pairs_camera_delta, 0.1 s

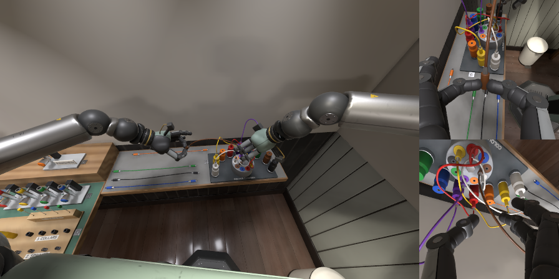R 151 35 596, -39 33 86, -71 48 -51, 29, tips 0 -24 145, 23 41 147, 0 23 147, -23 41 147. L -94 45 590, 77 33 55, 14 75 -64, 5, tips 0 6 129, 23 -79 145, 0 -17 130, -23 -89 140. Base. Camera 1514, 0 -69 -72

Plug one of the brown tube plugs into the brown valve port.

R: position x=+6 y=-22 z=-39 rotation rx=-0.1 ry=+0.4 rz=-0.4 grip=+1 thumb thumb_x=+0 thumb_y=+0 thumb_z=+0 index index_x=+0 index_y=+0 index_z=+0 middle middle_x=+0 middle_y=+0 middle_z=+0 ring ring_x=+0 ring_y=+0 ring_z=+0 | L: position x=+2 y=-2 z=-2 rotation rx=+0.9 ry=+0.7 rz=+0.7 grip=-5 thumb thumb_x=+0 thumb_y=-16 thumb_z=-13 index index_x=+0 index_y=+0 index_z=+0 middle middle_x=+0 middle_y=+27 middle_z=-18 ring ring_x=+0 ring_y=+0 ring_z=+0 | base forward=+0 left=+0 turn_left=+0.0
